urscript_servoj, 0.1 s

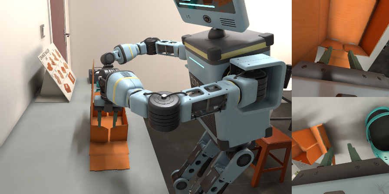R joints 99 61 -95 86 111 -68 19, 506 -339 62, 0 42 -91, -1 -91 -42, 45. L joints 97 18 -82 86 77 -93 -24, 518 61 94, 4 1 -100, -100 1 -4, 50. Torso joints 470. Base. Camera 545 923 594, -19 -90 -39, -98 17 8
servoj([1.7320, 1.0671, -1.6518, 1.5046, 1.9315, -1.1851, 0.3287]) # right
rq_move(150) # right
servoj([1.6858, 0.3200, -1.4334, 1.4923, 1.3398, -1.6176, -0.4270]) # left
rq_move(139) # left
set_torso([0.470])
set_base([0.000, 0.000, 0.0000])

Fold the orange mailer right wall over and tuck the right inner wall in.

servoj([1.7535, 1.0642, -1.6146, 1.5358, 1.9712, -1.2116, 0.3672]) # right
rq_move(131) # right
servoj([1.6766, 0.3192, -1.4398, 1.4903, 1.3393, -1.6135, -0.4294]) # left
rq_move(138) # left
